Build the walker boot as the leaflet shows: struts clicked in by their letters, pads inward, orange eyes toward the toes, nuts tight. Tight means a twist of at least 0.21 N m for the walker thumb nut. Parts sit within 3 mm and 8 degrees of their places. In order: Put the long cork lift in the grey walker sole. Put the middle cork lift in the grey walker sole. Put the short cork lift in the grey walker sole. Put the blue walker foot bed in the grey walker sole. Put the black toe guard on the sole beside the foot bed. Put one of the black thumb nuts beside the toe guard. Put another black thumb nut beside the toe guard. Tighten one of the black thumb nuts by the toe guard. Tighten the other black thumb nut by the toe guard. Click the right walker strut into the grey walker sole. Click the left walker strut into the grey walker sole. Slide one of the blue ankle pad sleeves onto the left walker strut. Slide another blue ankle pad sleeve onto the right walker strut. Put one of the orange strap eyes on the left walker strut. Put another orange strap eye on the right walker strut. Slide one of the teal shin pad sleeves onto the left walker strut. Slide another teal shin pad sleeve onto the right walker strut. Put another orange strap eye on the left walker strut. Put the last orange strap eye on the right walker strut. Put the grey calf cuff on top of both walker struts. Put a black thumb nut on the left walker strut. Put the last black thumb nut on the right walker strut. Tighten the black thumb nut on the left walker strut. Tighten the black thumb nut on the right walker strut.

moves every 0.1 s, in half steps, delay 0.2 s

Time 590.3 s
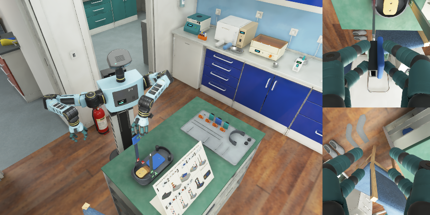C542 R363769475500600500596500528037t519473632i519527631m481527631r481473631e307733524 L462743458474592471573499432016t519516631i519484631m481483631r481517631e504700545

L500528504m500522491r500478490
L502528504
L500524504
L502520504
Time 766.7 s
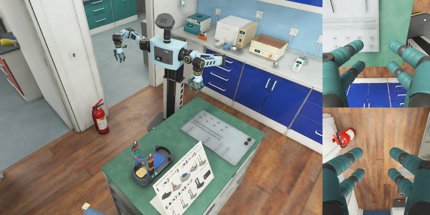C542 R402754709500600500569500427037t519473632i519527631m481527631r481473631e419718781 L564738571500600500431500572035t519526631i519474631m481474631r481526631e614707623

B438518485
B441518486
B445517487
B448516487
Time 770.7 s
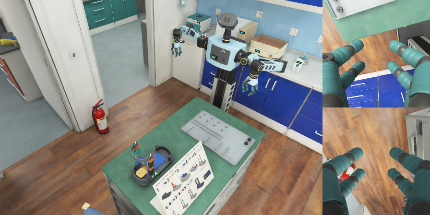C542 R534754725500600500550500413037t519473632i519527631m481527631r481473631e568718791 L659739552500600500450500587035t519526631i519474631m481474631r481526631e720707592

B516535500
B511523500
hold
hold
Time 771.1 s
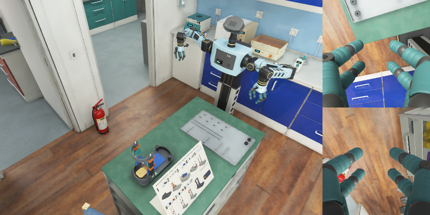C542 R541754709500600500550500413037t519473632i519527631m481527631r481473631e575718776 L665739536500600500450500587035t519526631i519474631m481474631r481526631e726707576

hold
hold
hold
hold
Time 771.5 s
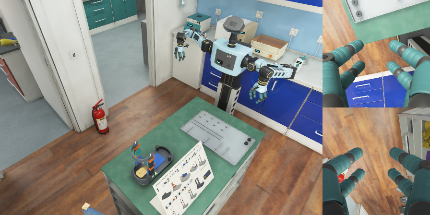C542 R540754710500600500549500413037t519473632i519527631m481527631r481473631e575718775 L664738538500600500450500587035t519526631i519474631m481474631r481526631e726707575

hold
hold
hold
hold
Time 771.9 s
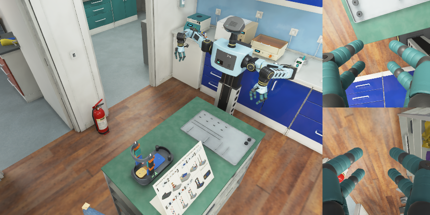C542 R540754709500600500550500413037t519473632i519527631m481527631r481473631e574718775 L664739536500600500450500587035t519526631i519474631m481474631r481526631e725707575

hold
hold
hold
L504512502
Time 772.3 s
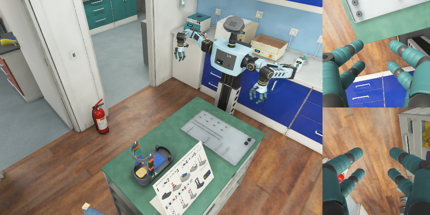C542 R540754710500600500550500413037t519473632i519527631m481527631r481473631e574718775 L664738537500600500450500587035t519526631i519474631m481474631r481526631e725707575

L506528504
L512558507
L518586507500498500500
L522612507e510644502
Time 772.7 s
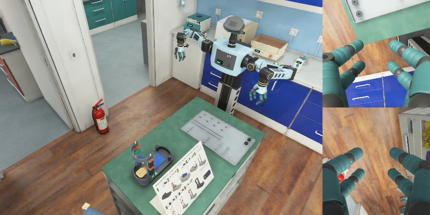C542 R540754709500600500550500413037t519473632i519527631m481527631r481473631e574718775 L665741537500600500450500587035t519526631i519474631m481474631r481526631e726709575

L524630507500498500500e509640514
L526638505500498500500e513628531
L526640503e514604539
L516636491500496500500
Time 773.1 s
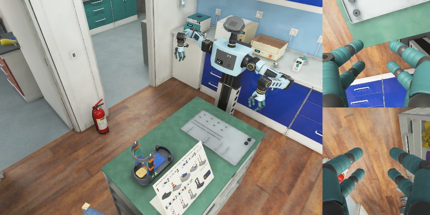C542 R540754709500600500550500413037t519473632i519527631m481527631r481473631e574718775 L668762537500600500449500586035t519526631i519474631m481474631r481526631e728734577

L505634476
L488624449
L477612427e468486466
L468588406e438516457
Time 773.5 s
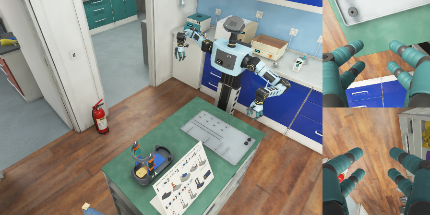C542 R540754710500600500550500413037t519473632i519527631m481527631r481473631e574718775 L670782535500600501448499585035t519526631i519474631m481474631r481526631e729743580

L459568396e410558460
L449556388
L443552387
L448562404
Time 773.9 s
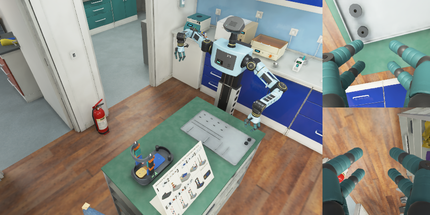C542 R540754709500600500550500413037t519473632i519527631m481527631r481473631e574718775 L665797521500600502447498585035t519525631i519474631m481474631r481526631e721745575

L459576428
L478574457
L491560478
L500536492
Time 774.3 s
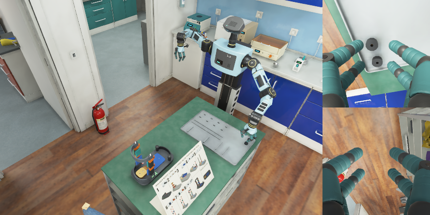C542 R540754709500600500550500413037t519473632i519527631m481527631r481473631e574718775 L656810505500600502448498585035t519525631i519474631m481474631r481526631e698753568

hold
hold
hold
L502498500
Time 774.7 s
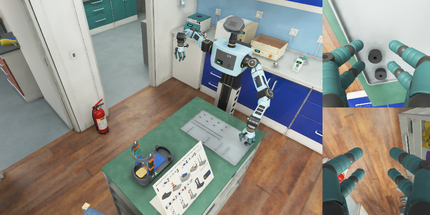C542 R540754709500600500550500413037t519473632i519527631m481527631r481473631e574718775 L656815504500600501448499585035t519525631i519474631m481474631r481526631e696754568

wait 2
L502504500
L504514502
L504526502
L504534502
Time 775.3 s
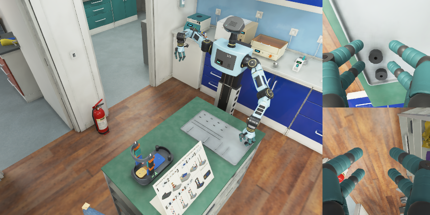C542 R540754709500600500550500413037t519473632i519527631m481527631r481473631e574718775 L656815504500600500448500585035t519525631i519474631m481474631r481526631e696754568

L502534502
L502528502
L502516502
hold
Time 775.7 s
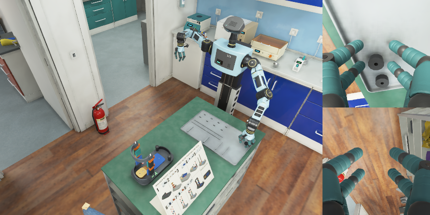C542 R540754709500600500550500413037t519473632i519527631m481527631r481473631e574718775 L656821504500600501448499585035t519525631i519474631m481474631r481526631e695756569

hold
Lt500496500i500505500m500505500r500495500
hold
Lt500496500i500505500
Lt500496500i500505500m500504500r500496500
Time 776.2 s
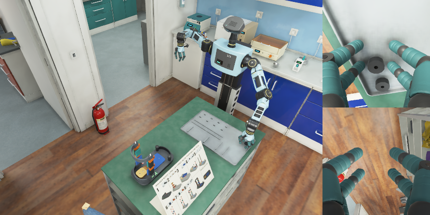C542 R540754709500600500550500413037t519473632i519527631m481527631r481473631e574718775 L656822504500600500448500585032t519524631i519476631m481476631r481524631e695756569

Lt500498500i500504499m500504499r500496499
Lt500495499i500509498m500509498r500491498
Lt500493497i500513495m500514495r500487495
Lt500492497i500512495m500514495r500486495
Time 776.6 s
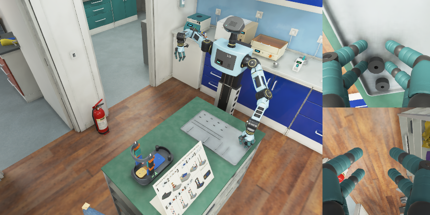C542 R540754709500600500550500413037t519473632i519527631m481527631r481473631e574718775 L656822504500600500448500585022t519520631i519481631m481480631r481521631e695756569

Lt500496499i500507497r500488496
L500490500t500499500i500501500m500511496r500489497
L500476502t500506503i500489505m500501501r500499501
L500456502
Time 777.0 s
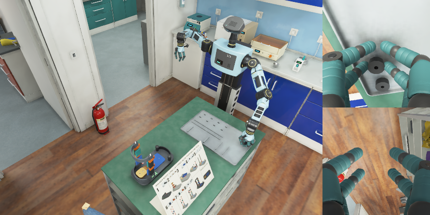C542 R540754709500600500550500413037t519473632i519527631m481527631r481473631e574718775 L656822504500600500448500585004t519513628i519493626m481481631r481519630e695756569

L502444502
L502444502r500497500
L502454502i500498500e506494498
L502472502m500503499r500496499
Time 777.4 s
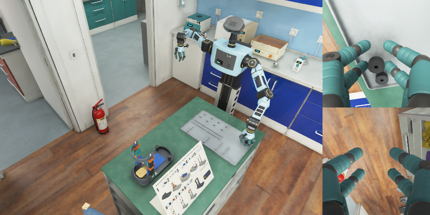C542 R540754709500600500550500413037t519473632i519527631m481527631r481473631e574718775 L656815504500600500448500585019t519518631i519483631m481480632r481521632e697754568

L502486502
Lm500504499
Lr500496499
Lm500504498
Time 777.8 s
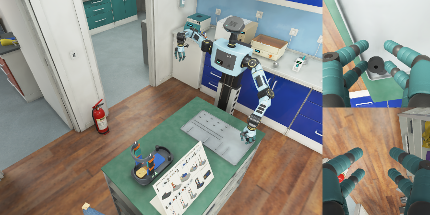C542 R540754709500600500550500413037t519473632i519527631m481527631r481473631e574718775 L656811504500600500448500585021t519518631i519481631m481480632r481520632e698754568

Lm500505498
L500492502500498500500r500495498
L498482502
L492460508498490500500m500505498
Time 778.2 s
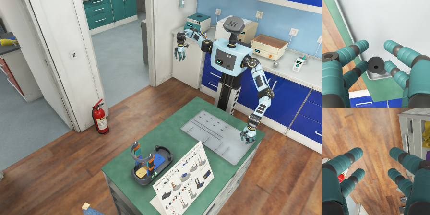C542 R540754709500600500550500413037t519473632i519527631m481527631r481473631e574718775 L656811504500600500448500585021t519518631i519481631m481480631r481520632e698754568

L481438515498478500500
L465420528500458500500m500506498r500494498
L448410540500438500500
L434406547500424500500
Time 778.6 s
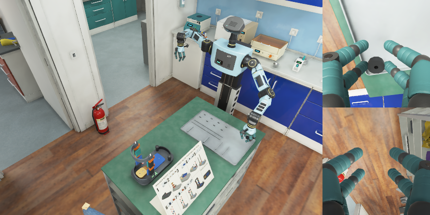C542 R540754709500600500550500413037t519473632i519527631m481527631r481473631e574718775 L654804505500600499442500581021t519518631i519481631m481480631r481520631e698753568

L425406553500416500500m500506499e470488489
L423408555502414502500m500507499e469476485
L423410557502412502500e469462479
L423412557502412502500r500493498e467456478
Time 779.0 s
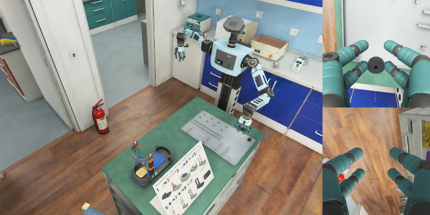C542 R540754709500600500550500413037t519473632i519527631m481527631r481473631e574718775 L644789512500600499414501551021t519518631i519481631m481480631r481520631e696751567

L423412557502410500500e461450478
L423412555500412500500m500508498e455446478
L423410555500412500500e451440480
L423410555500412500500e447438484
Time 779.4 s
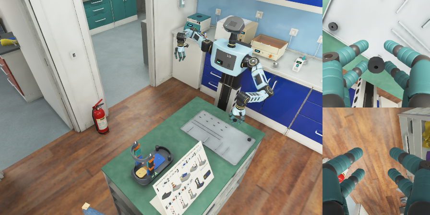C542 R540754709500600500550500413037t519473632i519527631m481527631r481473631e574718775 L631775521500600499400500503021t519518631i519481631m481480632r481520631e691745564

L423410557502412502500r500492498e445436487
L423410555500412502500m500508497e440430491
L423410555500412502500e438422495
L423410555500412500500e436418501
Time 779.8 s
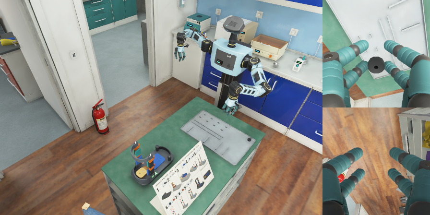C542 R540754709500600500550500413037t519473632i519527631m481527631r481473631e574718775 L618761530501600499411500455021t519518631i519481631m481480632r481520631e683735561

L425412555500412500500m500508497e432414509
L427424553500414500500r500491498e437422515
L434444549500422502500m500509497e445432517
L448472538500438502500e459450514
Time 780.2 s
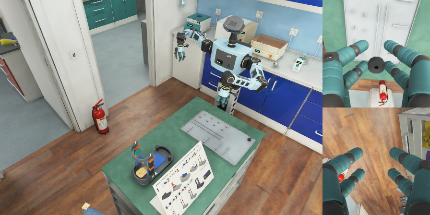C542 R540754710500600500550500413037t519473632i519527631m481527631r481473631e574718775 L603745539502600499448500415021t519518631i519481631m481481631r481520631e670719561

L469500525500460502500e484472509
L487516511500478502500r500490497
hold
hold
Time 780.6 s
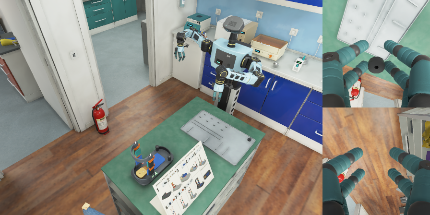C542 R540754710500600500550500413037t519473632i519527631m481527631r481473631e574718775 L596742544502600499473499404021t519518631i519481631m481481631r481520632e665713563

hold
Lr500489497
hold
hold
Lr500489496
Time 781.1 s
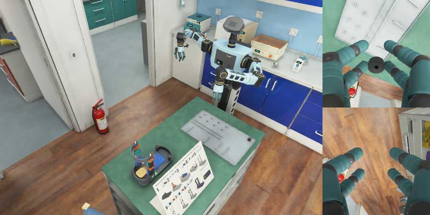C542 R540754710500600500550500413037t519473632i519527631m481527631r481473631e574719775 L596744544501600499476499403021t519518631i519481631m481481631r481519632e666713563

Lm500510497 B499498501
B499496502
Lr500489496 B498494502
B498493502
Lm500511497 B497492503
